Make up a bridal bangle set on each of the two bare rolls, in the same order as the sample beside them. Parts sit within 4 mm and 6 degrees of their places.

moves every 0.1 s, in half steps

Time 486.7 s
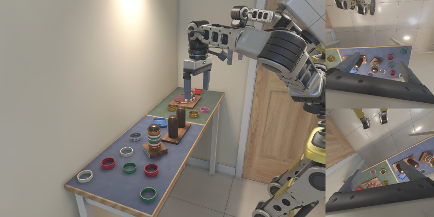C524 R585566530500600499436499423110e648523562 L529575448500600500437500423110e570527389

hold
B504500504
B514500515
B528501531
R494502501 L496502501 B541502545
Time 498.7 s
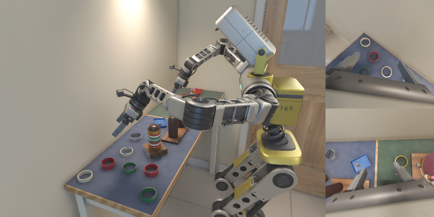C524 R508624575449585515527500596076e589561613 L448615460433574497495500600110e524573402

R499534550505578513500
R500536552506578512500
R502538555508576512500
R502540555510576511500
R502542553511572508500e442530476
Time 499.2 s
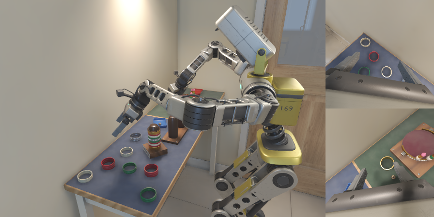C524 R509634589466578553584500555076e576564608 L448615460433574497495500600110e524573402

R503542550510564506500e451538478
R503542546506546504500
R501538538504528503500
R500526527
R498516514
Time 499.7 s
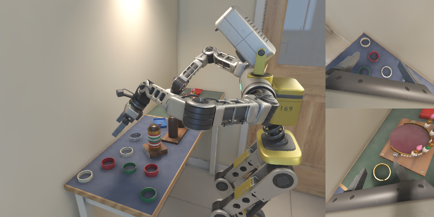C524 R509643599482574564596500527076e569572605 L448615460433574497495500600110e524573402

R499508507500500500500
hold
hold
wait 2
R500526500
R502548499
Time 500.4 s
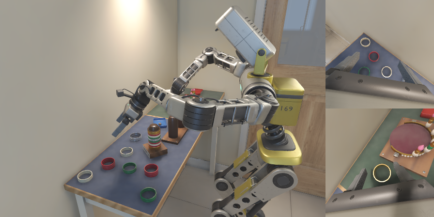C524 R509646600482574564596500527076e569573605 L448615460433574497495500600110e524573402

R502546499
R502526499
R500512500
hold
hold
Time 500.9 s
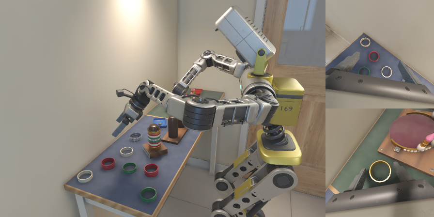C524 R509653600482574564596500527076e567577605 L448615460433574497495500600110e524573402

R500498500500500500480
hold
hold
hold
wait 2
R500484496
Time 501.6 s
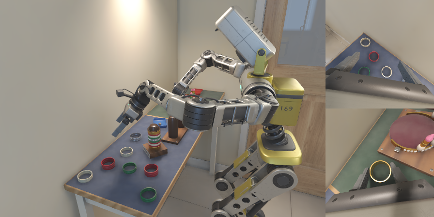C524 R509653600482574564596500527058e567577605 L448615460433574497495500600110e524573402

R501464488
R506444468500496500500
R510434445500492500500
R513436428500486500500
R512444418500480500500
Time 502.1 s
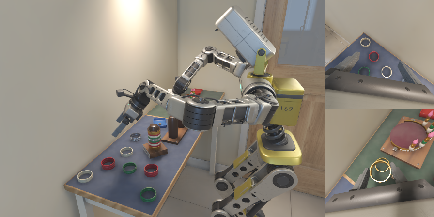C524 R511640591479574563595500531058e567570603 L448615460433574497495500600110e524573402

R512450413500474500500
R513452412502472499500
R515454411502472499500
R513456412500472500500e483466466
R512460410499472498500
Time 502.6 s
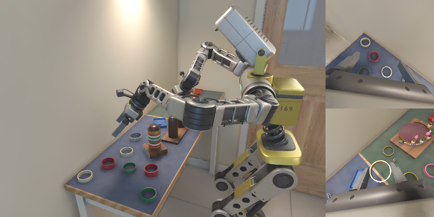C524 R515626565462574556583500556058e563562596 L448615460433574497495500600110e524573402

R514462409499474498500
R513470412500478500500
R513480419500482500500
R510492432500488500500
R509502448498494501500
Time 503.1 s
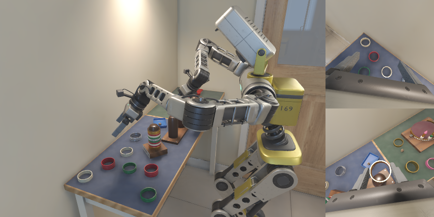C524 R518619544453574548571499570058e556557584 L448615460433574497495500600110e524573402

R505510466
R502512481e490498480
R501508493
hold
hold
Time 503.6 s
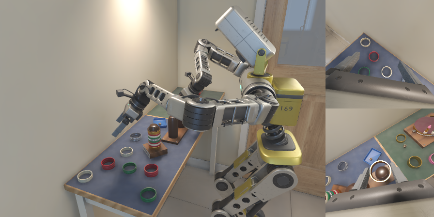C524 R519621537452574547570500571058e553557579 L448615460433574497495500600110e524573402

hold
hold
R500518500
R501540497500498500500
R501564497
R500578500
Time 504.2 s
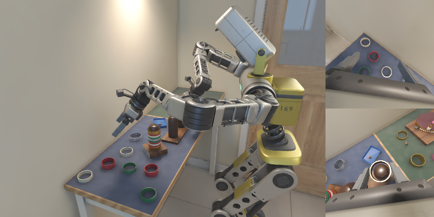C524 R519629537452574547570500572058e551561578 L448615460433574497495500600110e524573402

R500586500
R500586500
R500578500
R500566500e486536485
R500542500
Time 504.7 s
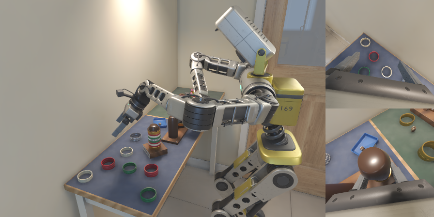C524 R519650537452574547570500572058e545574574 L448615460433574497495500600110e524573402

R500520500500500500518
hold
R500502500
hold
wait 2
R500480500
